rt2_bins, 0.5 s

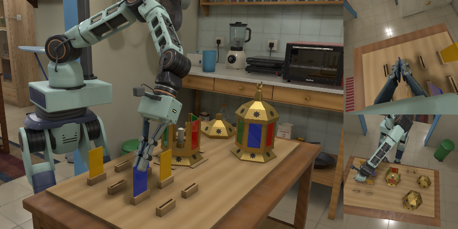R 636 -47 120, 14 -49 -86, -96 -27 0, 3. Camera 1311 -483 480, -75 60 -28, 62 79 2

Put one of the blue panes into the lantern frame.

0 126 132 175 128 127 157 255
